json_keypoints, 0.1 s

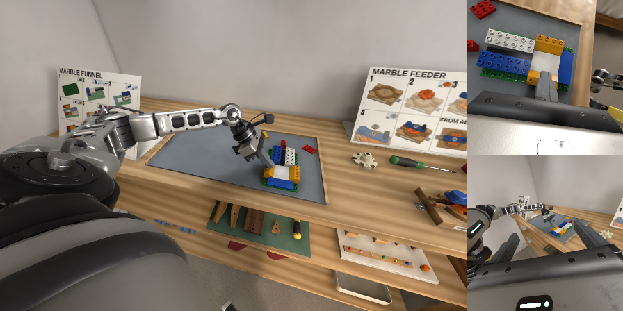R 371 -212 1133, 18 98 -10, 98 -18 1, 110. L 490 252 849, 30 -58 -76, -89 -46 0, 0. Base. Head 43 40. Camera 103 57 1238, 56 52 -65, 68 -74 0
{"right": {"points": [349.4, -329.5, 1144.3, 306.9, -200.4, 1132.1, 434.8, -223.6, 1133.7]}, "left": {"points": [453.9, 321.2, 940.4, 481.2, 247.4, 849.3, 499.0, 256.5, 849.4]}, "base": [0.0, 0.0, 0.000], "head": [0.744, 0.701]}

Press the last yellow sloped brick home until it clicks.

{"right": {"points": [348.9, -329.6, 1145.2, 306.4, -200.5, 1132.8, 434.3, -223.7, 1134.6]}, "left": {"points": [458.4, 320.9, 958.4, 481.7, 244.4, 867.3, 512.3, 261.5, 867.5]}, "head": [0.742, 0.700]}
